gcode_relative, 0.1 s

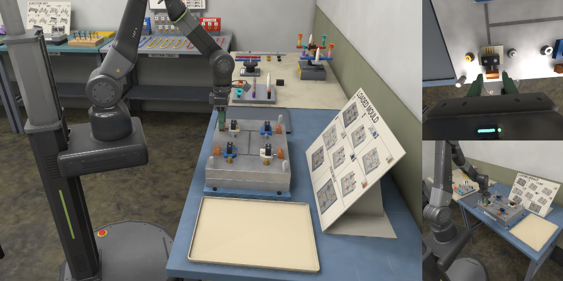R 453 -106 115, 0 0 -100, -40 -92 0, 43. Base. Camera 104 -1207 687, 23 84 -49, 96 -28 -2

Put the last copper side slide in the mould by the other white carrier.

G91 G1 X-2.5 Y0.0 Z18.7 A0.0 B0.0 C0.0 S82.7
